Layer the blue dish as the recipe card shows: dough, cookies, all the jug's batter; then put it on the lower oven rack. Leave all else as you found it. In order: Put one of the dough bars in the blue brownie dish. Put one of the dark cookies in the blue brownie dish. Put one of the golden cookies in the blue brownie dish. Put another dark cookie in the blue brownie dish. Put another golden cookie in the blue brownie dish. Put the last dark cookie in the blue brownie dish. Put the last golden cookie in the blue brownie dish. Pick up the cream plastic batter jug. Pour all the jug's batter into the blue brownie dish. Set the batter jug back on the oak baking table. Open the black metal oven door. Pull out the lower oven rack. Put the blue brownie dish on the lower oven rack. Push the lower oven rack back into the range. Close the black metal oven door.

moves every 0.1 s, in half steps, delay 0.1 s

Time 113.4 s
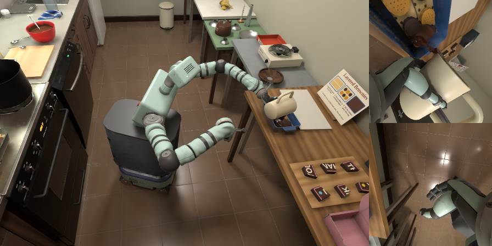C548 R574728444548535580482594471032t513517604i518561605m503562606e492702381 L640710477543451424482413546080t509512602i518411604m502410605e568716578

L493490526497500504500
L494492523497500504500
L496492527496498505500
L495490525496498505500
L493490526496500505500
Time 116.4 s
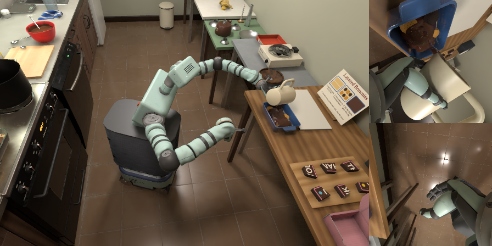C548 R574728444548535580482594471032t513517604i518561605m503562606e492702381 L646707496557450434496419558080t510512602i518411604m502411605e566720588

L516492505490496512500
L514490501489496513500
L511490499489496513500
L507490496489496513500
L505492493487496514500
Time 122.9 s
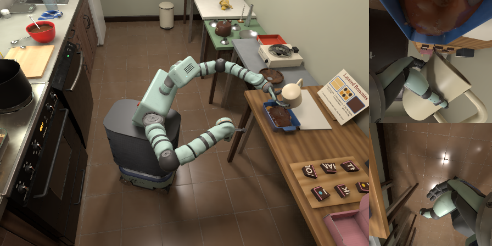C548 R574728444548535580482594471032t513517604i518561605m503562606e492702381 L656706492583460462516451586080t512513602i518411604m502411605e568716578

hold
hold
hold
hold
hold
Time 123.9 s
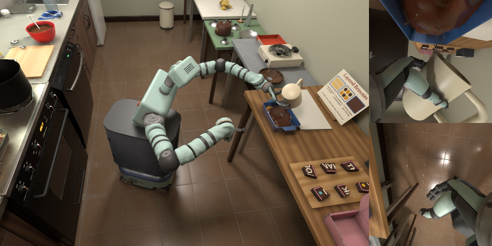C548 R574728444548535580482594471032t513517604i518561605m503562606e492702381 L656706492583460462516451586080t512513602i518411604m502411605e568716578

hold
hold
hold
hold
hold
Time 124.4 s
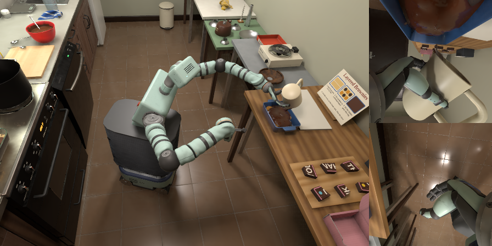C548 R574728444548535580482594471032t513517604i518561605m503562606e492702381 L656706492583460462516451586080t512513602i518411604m502411605e568716578

hold
hold
hold
hold
hold
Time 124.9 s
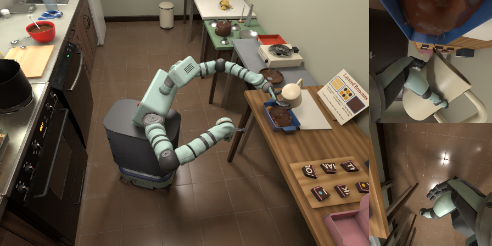C548 R574728444548535580482594471032t513517604i518561605m503562606e492702381 L656706492583460462516451586080t512513602i518411604m502411605e568716578

hold
hold
hold
hold
hold
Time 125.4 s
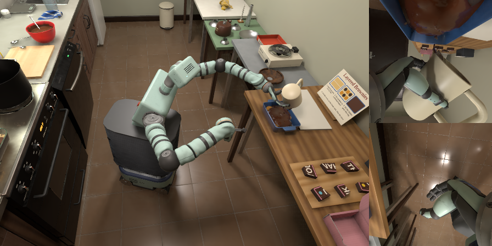C548 R574728444548535580482594471032t513517604i518561605m503562606e492702381 L656706492583460462516451586080t512513602i518411604m502411605e568716578

hold
hold
hold
hold
hold
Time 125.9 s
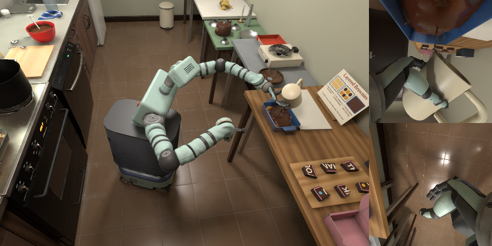C548 R574728444548535580482594471032t513517604i518561605m503562606e492702381 L656706492583460462516451586080t512513602i518411604m502411605e568716578

hold
hold
hold
hold
hold
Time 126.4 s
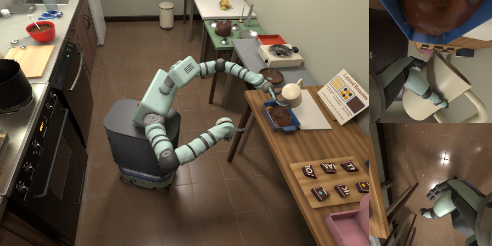C548 R574728444548535580482594471032t513517604i518561605m503562606e492702381 L656706492583460462516451586080t512513602i518411604m502411605e568716578

hold
hold
hold
hold
hold
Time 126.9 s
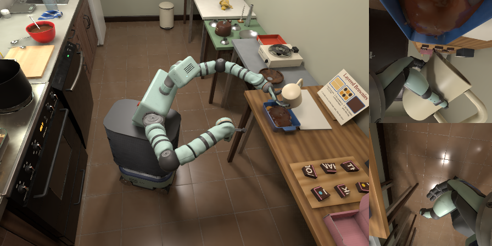C548 R574728444548535580482594471032t513517604i518561605m503562606e492702381 L656706492583460462516451586080t512513602i518411604m502411605e568716578

hold
hold
hold
hold
hold
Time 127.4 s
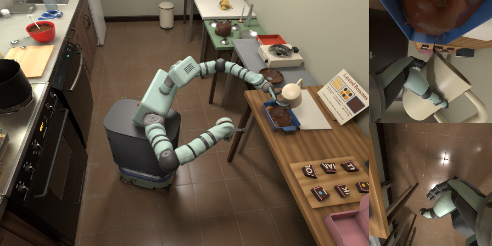C548 R574728444548535580482594471032t513517604i518561605m503562606e492702381 L656706492583460462516451586080t512513602i518411604m502411605e568716578

hold
hold
hold
hold
hold
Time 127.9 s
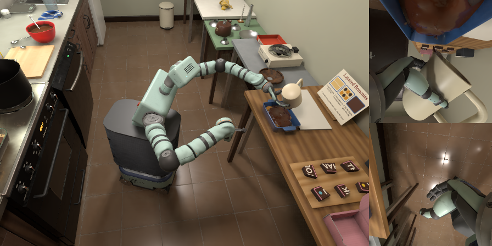C548 R574728444548535580482594471032t513517604i518561605m503562606e492702381 L656706492583460462516451586080t512513602i518411604m502411605e568716578

hold
L492494498507502492500
L487494493515504485500
L481494485524508473500
L474496480533510464500
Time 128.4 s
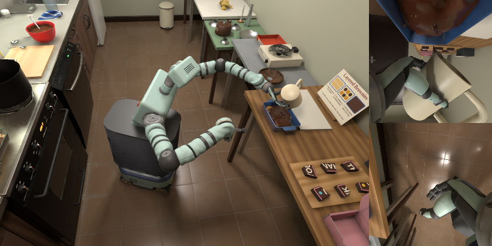C548 R574728444548535580482594471032t513517604i518561605m503562606e492702381 L655706491579457456514443581080t512513602i518411604m502412605e568716578

L471498479536512461500
L469500480537512458500
L470506482536512456500
L468508483535512454500
L469510485535512454500
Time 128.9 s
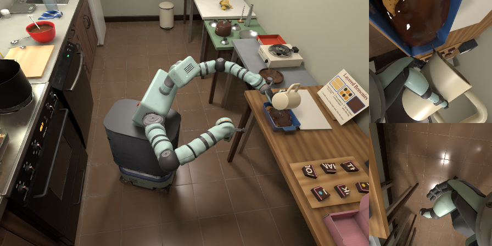C548 R574727444548535580482594471032t513517604i518561605m503562606e492702381 L647708484553450432492417555080t512513602i518411604m502411605e568716578

L470508486534510453500
L473504487534506453500
L474502489532504454500
L476500490531504452500
L479500491533504451500e494474494
